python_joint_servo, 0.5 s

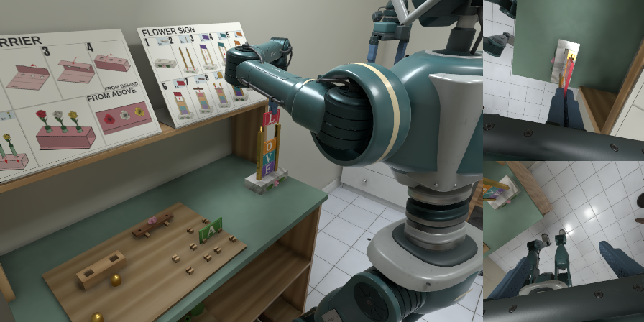R joints 143 51 -112 112 -53 98 -123, 355 -219 465, 0 0 -100, 0 -100 0, 110. L joints 97 12 -93 66 -84 94 -17, 547 57 296, -2 4 -100, 94 34 0, 3. Torso joints 442. Base. Camera -320 621 639, 79 -40 -47, -45 -89 1
right.servo_j([2.504, 0.891, -1.962, 1.958, -0.920, 1.705, -2.146])
right.gripper.move(0.110)
left.servo_j([1.695, 0.217, -1.628, 1.147, -1.461, 1.637, -0.294])
left.gripper.move(0.003)
torso.move(0.442)
base.move(0.000, 0.000, 0.000)

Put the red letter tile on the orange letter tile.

left.servo_j([1.654, 0.221, -1.644, 1.148, -1.488, 1.588, -0.299])
left.gripper.move(0.000)
